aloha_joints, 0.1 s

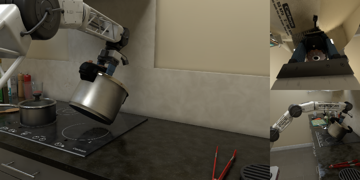R joints -13 39 6 53 12 106 23, 1018 263 269, -45 11 -89, -17 -99 -3, 61. Camera 89 -420 421, 86 48 -20, 49 -87 2
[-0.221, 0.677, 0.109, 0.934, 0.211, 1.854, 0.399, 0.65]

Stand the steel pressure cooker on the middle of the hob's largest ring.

[-0.232, 0.687, 0.106, 0.923, 0.212, 1.872, 0.416, 0.55]
